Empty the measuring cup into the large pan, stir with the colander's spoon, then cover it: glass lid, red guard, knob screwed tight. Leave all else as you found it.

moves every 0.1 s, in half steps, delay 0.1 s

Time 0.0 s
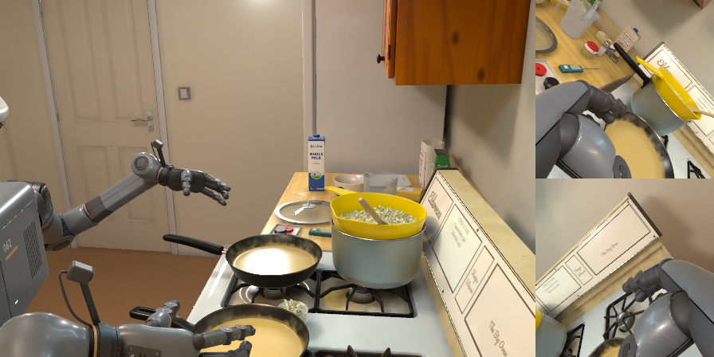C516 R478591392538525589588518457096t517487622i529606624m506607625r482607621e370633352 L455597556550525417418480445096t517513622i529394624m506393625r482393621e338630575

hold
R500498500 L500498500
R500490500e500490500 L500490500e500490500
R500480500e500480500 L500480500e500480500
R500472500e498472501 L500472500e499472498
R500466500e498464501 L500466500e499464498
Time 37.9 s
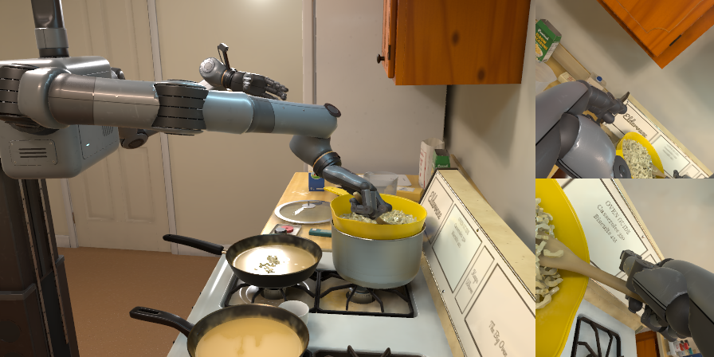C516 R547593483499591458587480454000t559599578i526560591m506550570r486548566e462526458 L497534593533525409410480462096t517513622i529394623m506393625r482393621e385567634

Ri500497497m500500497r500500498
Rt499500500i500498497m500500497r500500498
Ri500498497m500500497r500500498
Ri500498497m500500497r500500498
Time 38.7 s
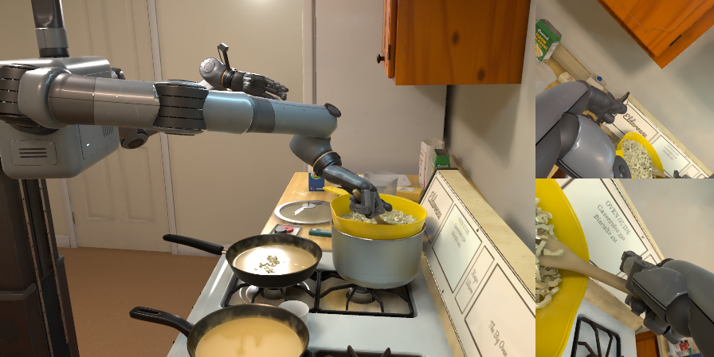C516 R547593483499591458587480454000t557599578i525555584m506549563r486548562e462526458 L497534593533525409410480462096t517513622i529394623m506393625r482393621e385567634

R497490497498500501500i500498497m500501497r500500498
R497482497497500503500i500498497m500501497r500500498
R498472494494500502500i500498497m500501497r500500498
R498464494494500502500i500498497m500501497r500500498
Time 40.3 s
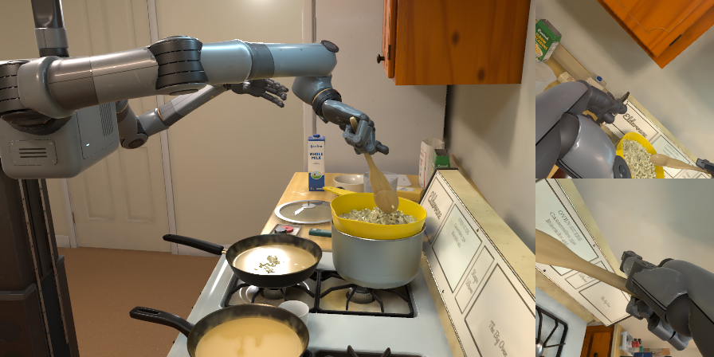C516 R543557484486580441590485458000t557599578i525547571m506545556r486544556e462508462 L497534593533525409410480462096t517513622i529394623m506393625r482393621e385567634

R469452513493486504500i500500497e495476476
R453464509493478504500i500500497r500501497
R439476506495468504500i500500497
R426488503495462504500i500500497m500502498
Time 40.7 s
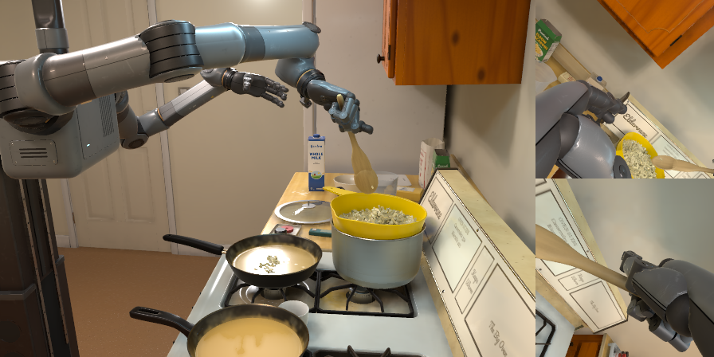C516 R535547487493576436595485472000t557599578i525546568m506544555r486543554e461502457 L497534594533524409410480462096t517513622i529394623m506393625r482393621e385567634

R420496503497460503500i500500497r500501498
R423510503497460503500i500500497r500501498
R432526504497466503500i500500497r500501498
R444548503500472503500i500500497r500501498
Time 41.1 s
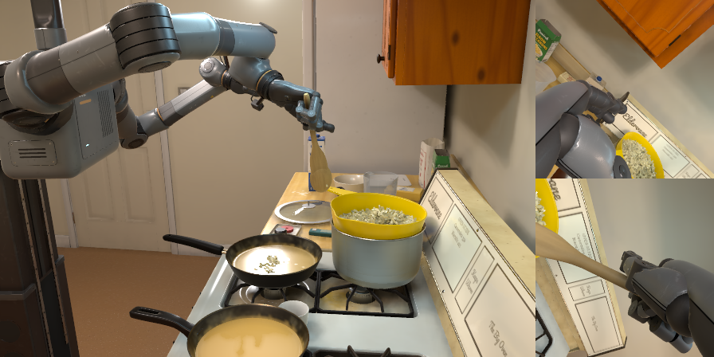C516 R519547488513574434599486503000t557599578i525545565m506544554r486543552e455497440 L496534593533525409410480462096t517513622i529394623m506393625r482393621e385567634

R457570503500478503500i500500497r500501498
R464584502500484503500i500500497r500501498
R467592502501486502500t499500500m500502499r500501498e505540488
R472588501501488502500i500500498e506542492
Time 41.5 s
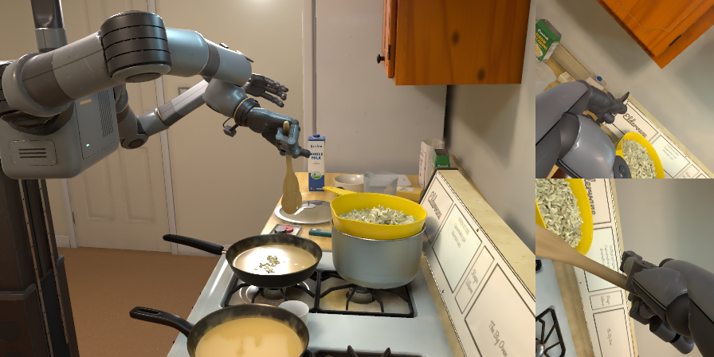C516 R510563489522574436597487519000t557599578i525545561m506544553r486542551e453500433 L497534593533525409410480462096t517513622i529394623m506393625r482393621e385567634

R474576501501490502500r500501498
R480558501500492500500i500500498
R486538502500494500500
R493520501501496502500r500501498
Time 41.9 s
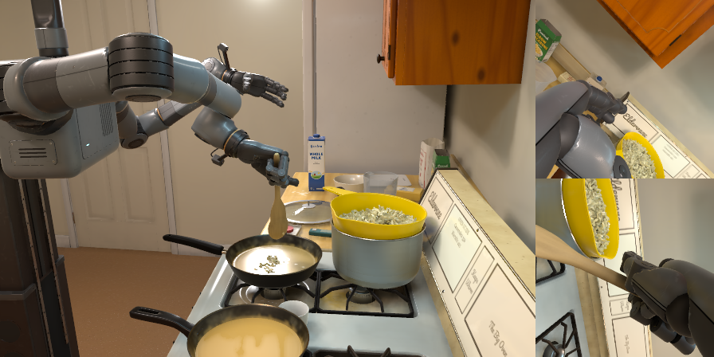C516 R506578489527573438596487526000t556599578i525544560m506544553r486542550e454507432 L497534593533525409410480462096t517513622i529394623m506393625r482393621e385567634

Ri500501498m500502500
hold
Rr500501498
R500500500i500501498
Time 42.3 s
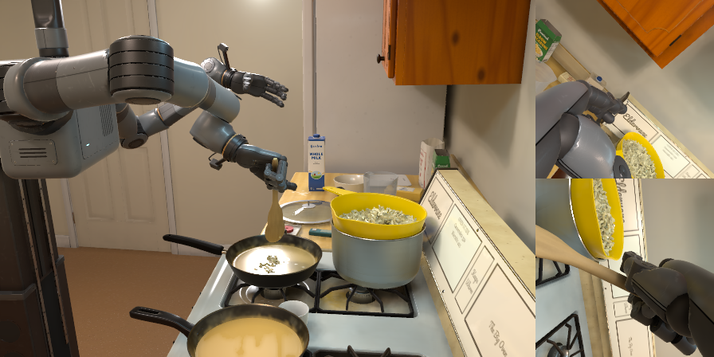C516 R505580489527574438595487527000t556599578i525544559m506544553r486542549e454508432 L497534593533525409410480462096t517513622i529394623m506393625r482393621e385567634

hold
Rr500501498
Ri500501498
hold
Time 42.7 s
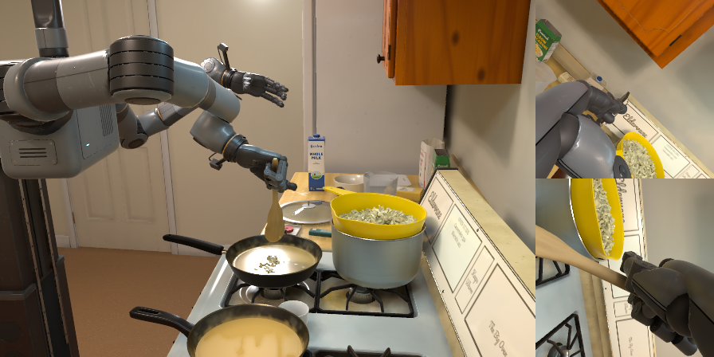C516 R505580489527574438596488527000t556599578i525544558m506544553r486542548e454509432 L497534594533525409410480462096t517513622i529394623m506393625r482393621e385567634

hold
hold
hold
Rt503499500
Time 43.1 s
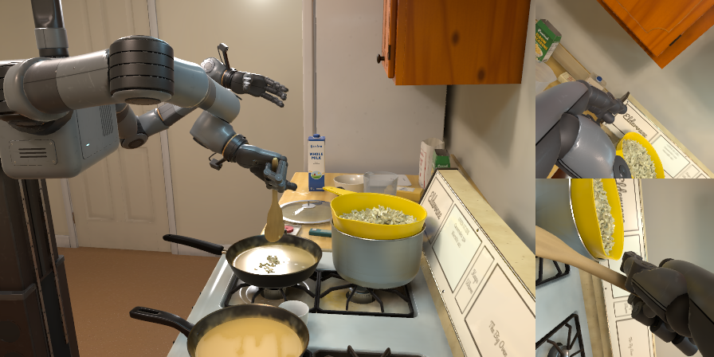C516 R505580489527574438596488527000t556599578i525544558m506543553r486542547e454509432 L497534593533525409410480462096t517513622i529394623m506393625r482393621e385567634

Rt506498501
Rt508497501
hold
hold
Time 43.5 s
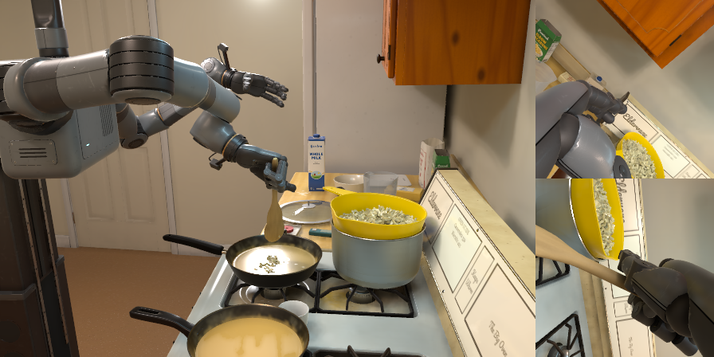C516 R505580489527574438596488527000t562597578i525544558m506543553r486542547e454509432 L497534593533525409410480462096t517513622i529394623m506393625r482393621e385567634

hold
hold
hold
hold
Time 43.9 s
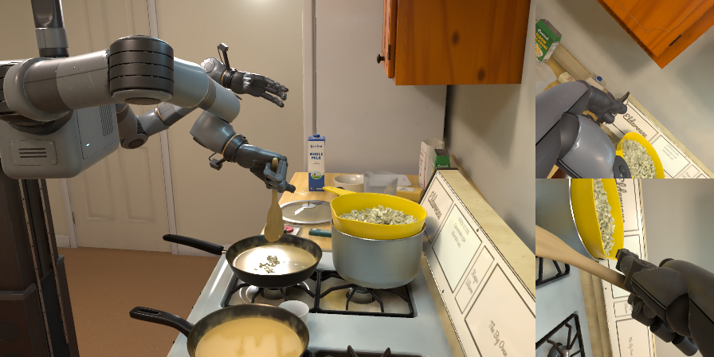C516 R505580489527574438596488527000t564596578i525544558m506543553r486542547e454509432 L497534593533525409410480462096t517513622i529394623m506393625r482393621e385567634

hold
hold
hold
hold
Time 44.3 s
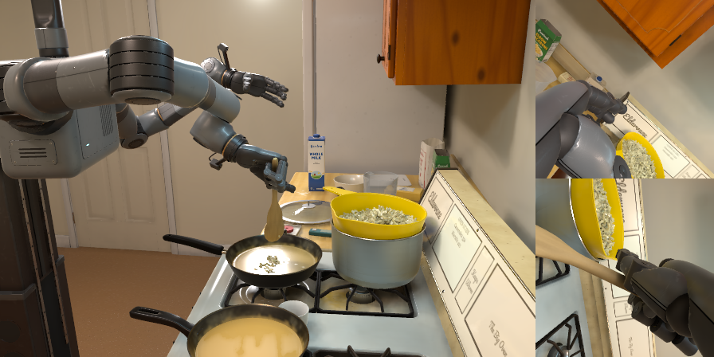C516 R505580489527574438596488527000t564596578i525544558m506543553r486542547e454509432 L497534593533525409410480462096t517513622i529394623m506393625r482393621e385567634

hold
hold
R489526502
R478554506
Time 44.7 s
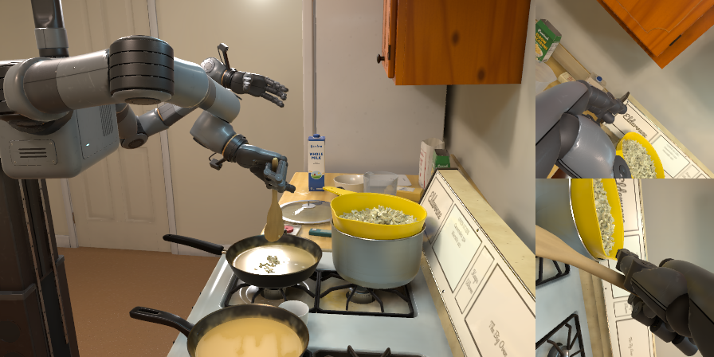C516 R505580489527574438596487527000t564596578i525544558m506543553r486542547e454509432 L497534593533525409410480462096t517513622i529394623m506393625r482393621e385567634

R468564512
R461560513
R452548497e507512515
R451530471e497494497
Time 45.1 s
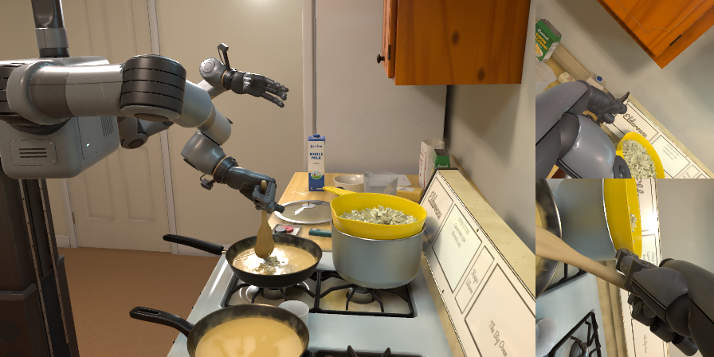C516 R498594491527574438596488527000t564596578i525544558m506543553r486542547e457516436 L497534594533525409410480462096t517513622i529394623m506393625r482393621e385567634

R475514450i500501500m500501501r500501502e485484471
R507504438
R537500444
R554500461i500501499m500501500
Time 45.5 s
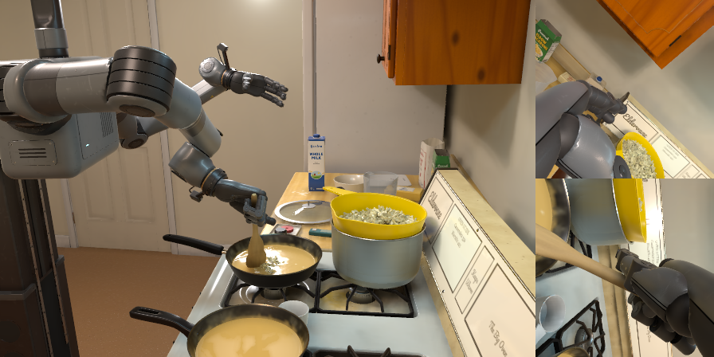C516 R495597481527574438595487527000t564596578i525545558m506543553r486542549e454513431 L496534594533525409410481462096t517513622i529394623m506393625r482393621e385567634

R565500483i500501500m500501501r500501501
R566500506t503499501
R559498531m500501500
R546498547m500501500
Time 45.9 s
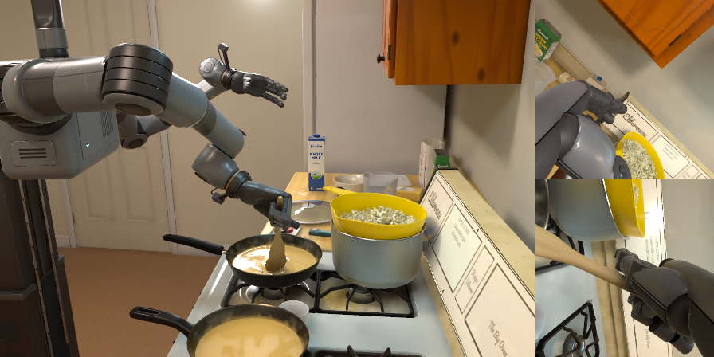C516 R509597478527574438596488527000t566596579i525545558m506544554r486542551e453512429 L497534593533525409410480462096t517513622i529394623m506393625r482393621e385567634

R527500559i500501498m500503499r500501495
R507500566
R483498563t499500500m500502499
R463498556t498501500
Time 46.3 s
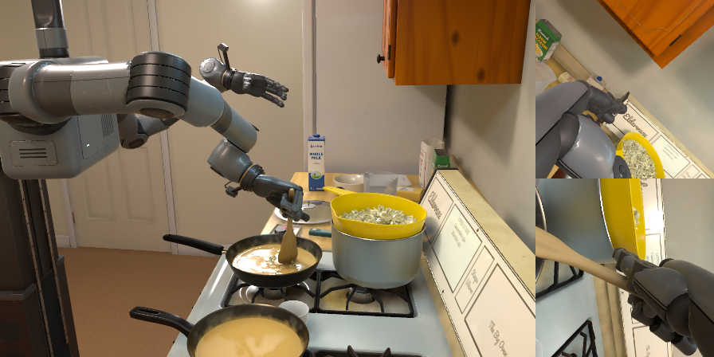C516 R513597491527574438596488527000t567595579i525545558m506544553r486542548e458515440 L497534593533525409410480462096t517513622i529394623m506393625r482393621e385567634

R445498537t498501500
R435498517t497501499i500501500m500501501r500501502e502508506
R435500493
R440500470502500499500t497501499m500501500r500501501e494484484
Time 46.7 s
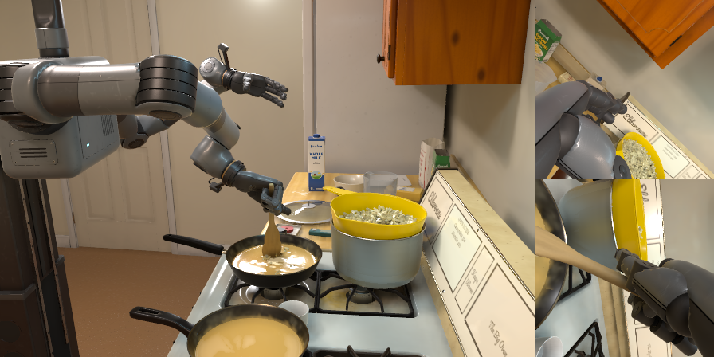C516 R501597498527574438595487527000t564597579i525545558m506543553r486542548e460516445 L497534594533524409410480462096t517513622i529394623m506393625r482393621e385567634

R452500451t497501500m500501500r500501501e490466477
R470500441t498501500i500501498m500502499r500501498e485468468
R495500436i500501500m500501501r500501501e479476455
R516500436i500501498m500502500r500501498e475484450
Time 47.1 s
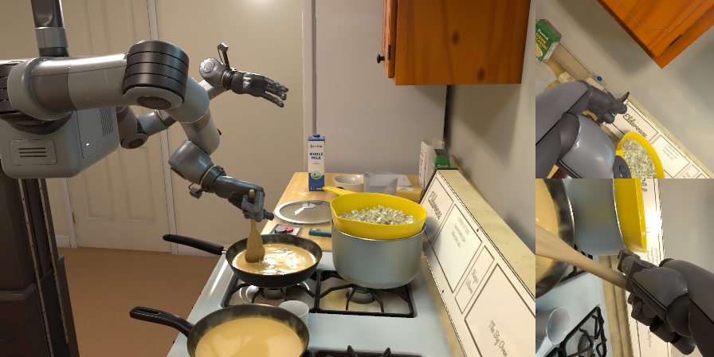C516 R493597488528574439595486527000t561598578i525545558m506543553r486542549e458511440 L497534594533524409410480462096t517513622i529394623m506393625r482393621e384567634

R537500444t501499500r500501497
R552502460498500501500t502499500
R563500485i500501500m500501501r500501501
R566498506t504498501m500501501r500501501
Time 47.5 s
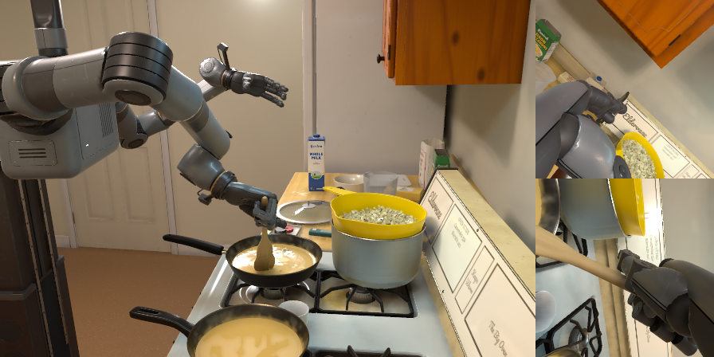C516 R502597477528574438595487527000t562597578i525544557m506543553r486542548e453508431 L497534593533525409410480462096t517513622i529394623m506393625r482393621e385567634

R560498530t505498501i500501500m500501500
R549500547m500501500r500501500
R527500559i500502498m500503499r500501498
R505498564r500501497
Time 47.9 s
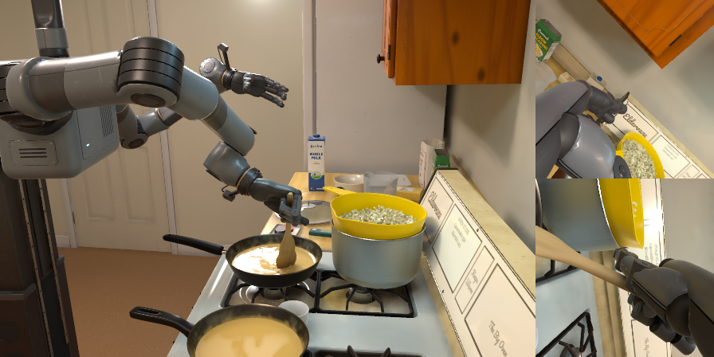C516 R514597484527574438596487527000t566595579i525545558m506543553r486542550e456510437 L497534593533525409410480462096t517513622i529394623m506393625r482393621e385567634

R481498561
R462498554i500501499m500502500
R446500539
R436500518
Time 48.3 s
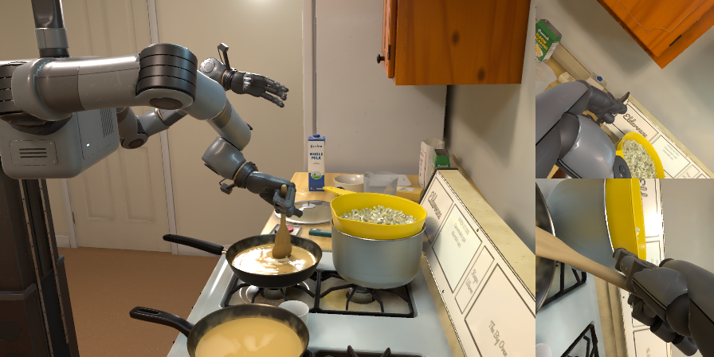C516 R509597497527574438595487527000t567595579i525545557m506543553r486542547e460512447 L497534594533525409410480462096t517513622i529394623m506393625r482393621e385567634

R435500493
R438500471i500501500m500501501r500501502
R454500453e487494458
R472500440
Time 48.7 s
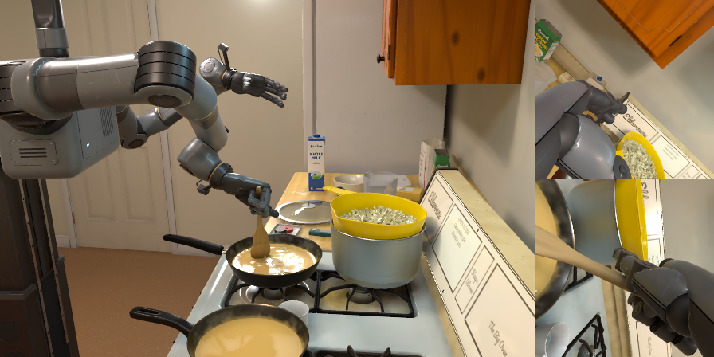C516 R495597495528574439595487528000t567595579i525545557m506543553r486542549e460511446 L497534594533524409410480462096t517513622i529394623m506393625r482393621e385567634

R493500434i500501500m500501501r500501501
R514500437i500501499m500502499r500501498
R536500447r500501496
R554500461
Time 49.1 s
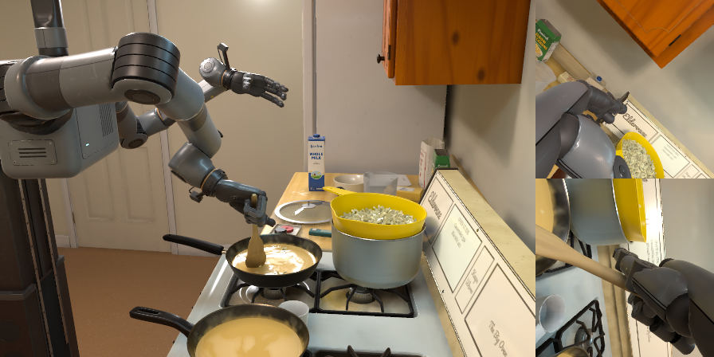C516 R495597481528574438595487527000t567595579i525545558m506543553r486542549e455508435 L497534593533525409410480462096t517513622i529394623m506393625r482393621e385567634

R564500482i500501500m500501501r500501501
R565500505m500501501r500501501
R559498528
R548498549r500501500
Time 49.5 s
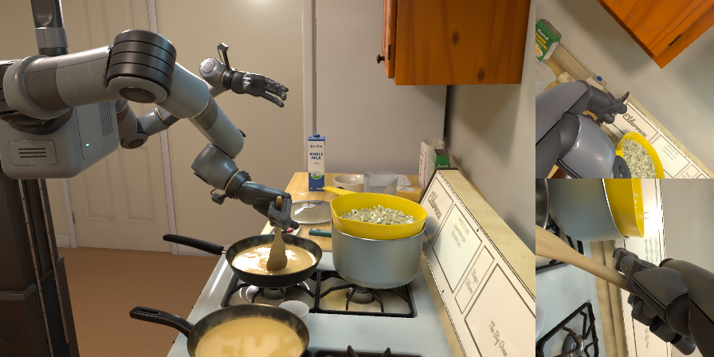C516 R509597478527574438595487527000t567595579i525545558m506543553r486542549e454507433 L497534593533525409410480462096t517513622i529394623m506393625r482393621e385567634

R528500560i500502498m500503499r500501498
R507500566r500501497
R483498563m500502499
R462498554i500501499m500502500
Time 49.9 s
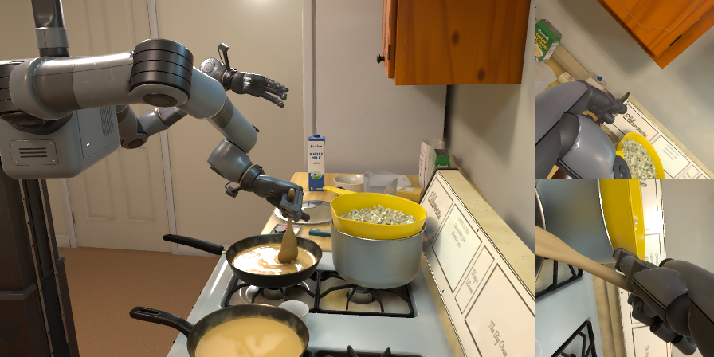C516 R513597491527574438595487527000t567595579i525545557m506544553r486542548e459510443 L497534594533525409410480462096t517513622i529394623m506393625r482393621e384567634

R445498537
R436498518
R435500493
R438500471e493498477
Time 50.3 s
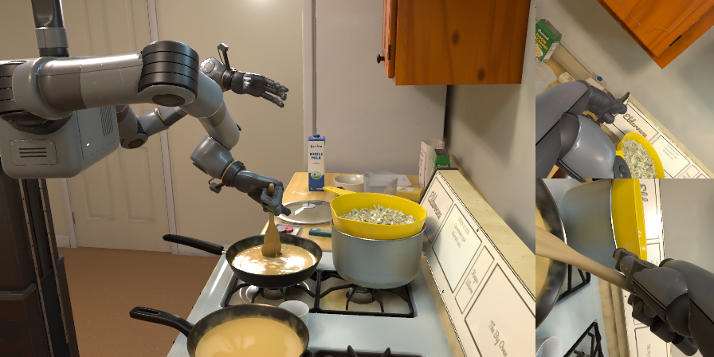C516 R501597498528574439595487527000t567595579i525545557m506543553r486542547e461511449 L497534594533525409410480462096t517513622i529394623m506393625r482393621e384567634

R454500453i500501500m500501501r500501502e487494458
R472502440
R493502434
R514500437i500501499m500502500r500501498
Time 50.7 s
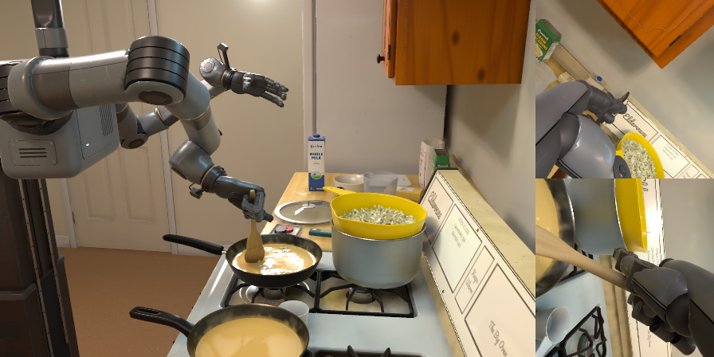C516 R493597487528574439595487527000t567595579i525545557m506543553r486542549e458509441 L497534593533525409410480462096t517513622i529394623m506393625r482393621e385567634

R536500447r500501497
R552500460
R564498482i500501500m500501501r500501501
R566498506r500501501
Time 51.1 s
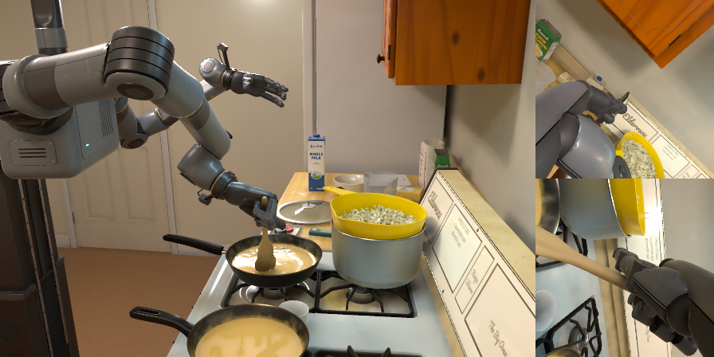C516 R502597477528574438595487527000t567595579i525545557m506543553r486542548e454506432 L497534593533525409410480462096t517513622i529394623m506393625r482393621e385567634

R560500530m500501500
R546500547m500501500r500501500
R527500561i500502498m500502499r500501498
R507498566m500503499r500501497
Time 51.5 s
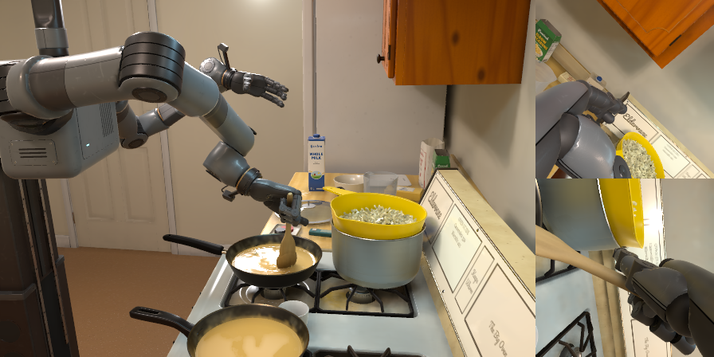C516 R514597484527574438595487527000t567595579i525545558m506543553r486542550e457508438 L497534593533525409410480462096t517513622i529394623m506393625r482393621e385567634

R483498563i500501498m500502499
R462498554i500501499m500502500
R446500536
R435500517
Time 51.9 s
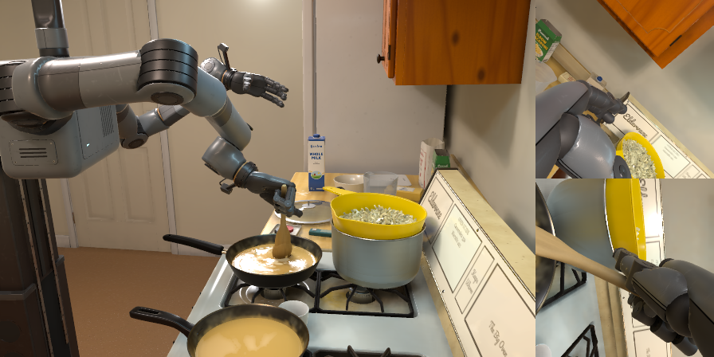C516 R509597497527574438595487527000t567595579i525545557m506543553r486542547e460510448 L497534594533525409410480462096t517513622i529394623m506393625r482393621e385567634

R434500494e498500491
R440500473e493498474
R454500453
R473498441i500501500m500501501r500501502
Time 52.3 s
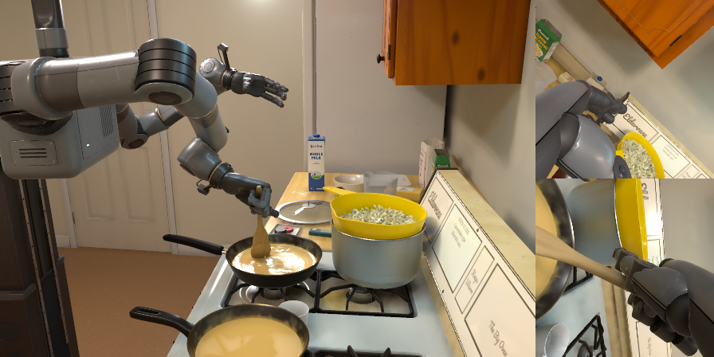C516 R495597495528574439595487527000t567595579i525545557m506543553r486542547e460510447 L497534594533524409410480462096t517513622i529394623m506393625r482393621e385567634

R515488450
R548480467i500501499m500502500r500501498
R539484484i500501500m500501501r500501501
hold
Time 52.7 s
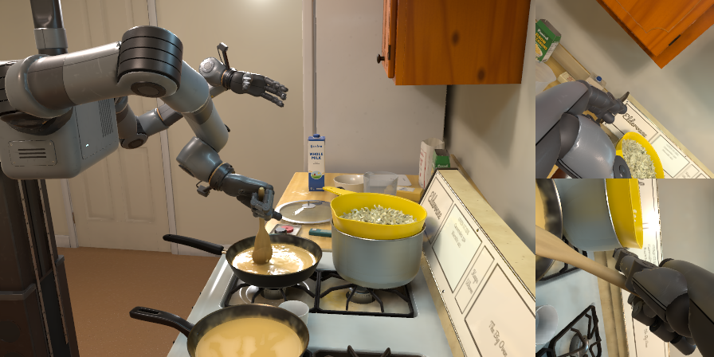C516 R499594485528574438595487527000t567595579i525545557m506543553r486542548e456506438 L497534593533525409410480462096t517513622i529394623m506393625r482393621e385567634

R501498502r500501501
Ri500501498m500502499r500501498
Rr500501496
hold
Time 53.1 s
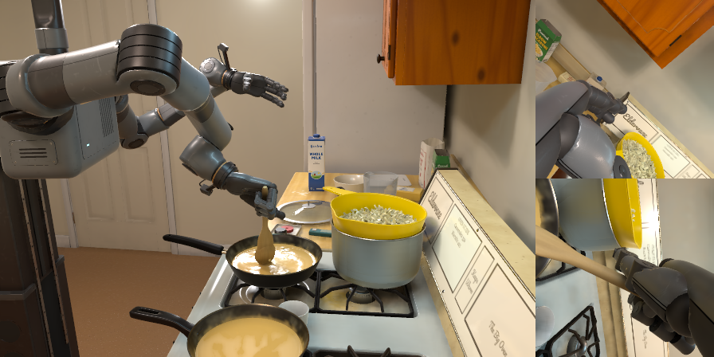C516 R500594485528574438595487527000t567595579i525545557m506543553r486542549e456505438 L497534594533525409410480462096t517513622i529394623m506393625r482393621e385567634

hold
hold
R500500500
hold
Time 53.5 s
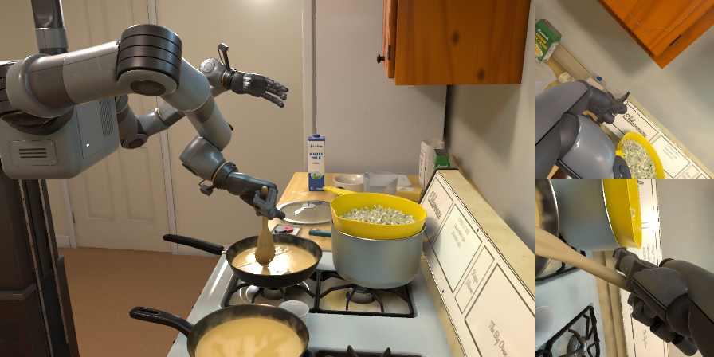C516 R500594485528574438595487527000t567595579i525545557m506543553r486542547e456505438 L497534593533525409410480462096t517513622i529394623m506393625r482393621e385567634

hold
hold
hold
hold
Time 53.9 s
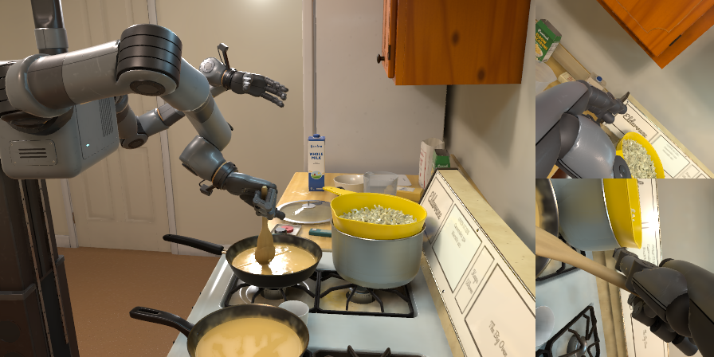C516 R500594485528574438595487527000t567595579i525545557m506543553r486542547e456505438 L497534593533525409410480462096t517513622i529394623m506393625r482393621e385567634

hold
hold
hold
hold
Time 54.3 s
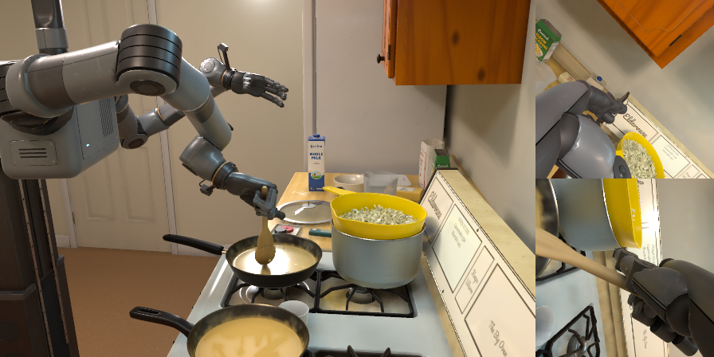C516 R500594485528574438595487527000t567595579i525545557m506543553r486542547e456505438 L497534594533525409410480462096t517513622i529394623m506393625r482393621e385567634

hold
hold
hold
hold
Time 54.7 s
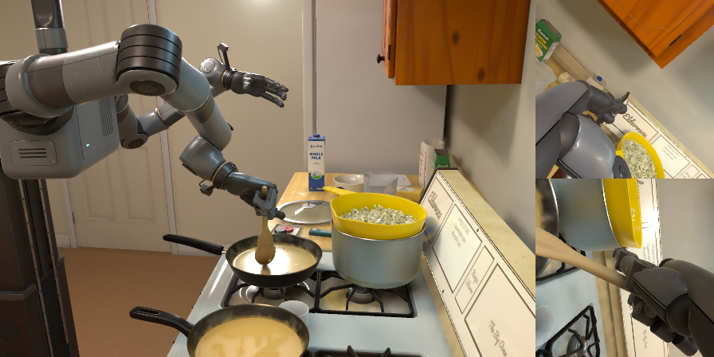C516 R500594485528574438595487527000t567595579i525545557m506543553r486542547e456505438 L497534593533525409410480462096t517513622i529394623m506393625r482393621e385567634

hold
hold
hold
hold
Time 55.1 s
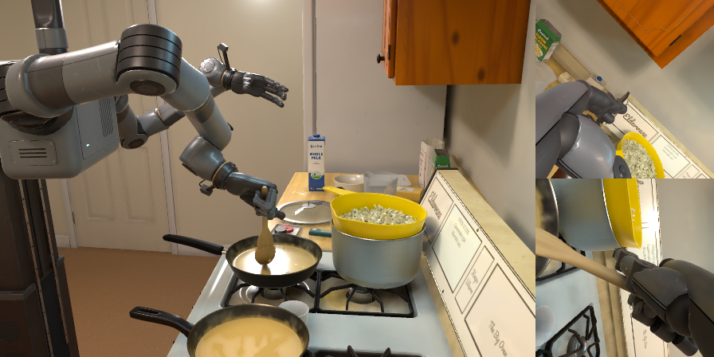C516 R500594485528574438595487527000t567595579i525545557m506543553r486542547e456505438 L497534593533525409410480462096t517513622i529394623m506393625r482393621e385567634

hold
hold
hold
hold
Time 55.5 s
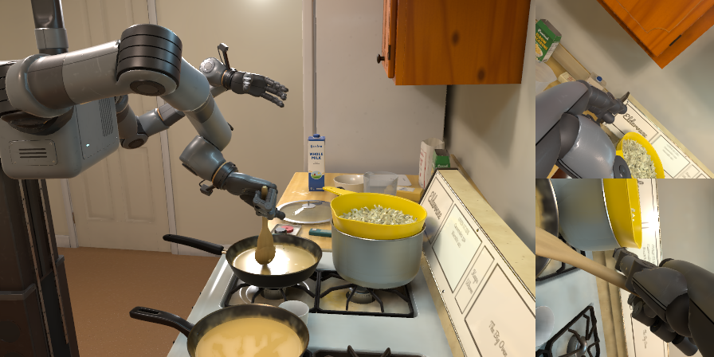C516 R500594485528574438595487527000t567595579i525545557m506543553r486542547e456505438 L497534593533525409410480462096t517513622i529394623m506393625r482393621e385567634

hold
hold
hold
hold
